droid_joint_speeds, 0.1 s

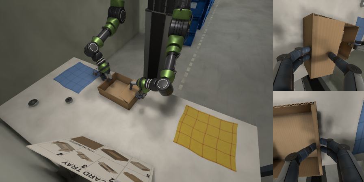R joints -10 13 68 40 -78 92, 530 -75 65, 0 -1 -100, 1 -100 1, 4, tips 0 -11 143, 12 10 145, -12 10 145. L joints 16 18 52 69 -98 66, 528 166 88, 1 -54 -84, 0 -84 54, 47, tips 0 34 145, 12 -31 146, -12 -31 146. Torso joints 792. Base. Camera 947 470 693, -54 -37 -76, -55 83 -2

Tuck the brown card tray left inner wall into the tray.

[0.00, 0.00, 0.00, 0.00, 0.00, 0.00, 1.00, 0.000, 0.000, 0.000, 0.000, 0.000, 0.000, 0.000, 0.000, 0.000, -0.13, -0.06, 0.19, -0.26, 0.17, 0.20, 0.83, 0.000, -0.009, -0.004, 0.000, 0.014, 0.005, 0.000, 0.024, 0.005, 0.000, 0.000, 0.000, 0.00]
